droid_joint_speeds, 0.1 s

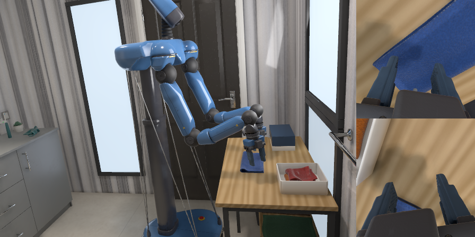R joints 5 13 104 0 -109 43, 528 -252 117, 14 -1 -99, -73 -67 -9, 57. L joints -25 20 88 0 -108 -22, 511 19 84, 0 1 -100, -72 -69 0, 49. Torso joints 708. Base. Camera 639 -1604 712, -34 91 -25, 94 32 -11

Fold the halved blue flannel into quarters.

[0.12, 0.00, 0.05, -0.05, -0.02, -0.78, 0.35, -0.29, 0.13, -0.24, -0.13, 0.03, 0.90, 0.48, 0.000, 0.000, 0.000, 0.00]
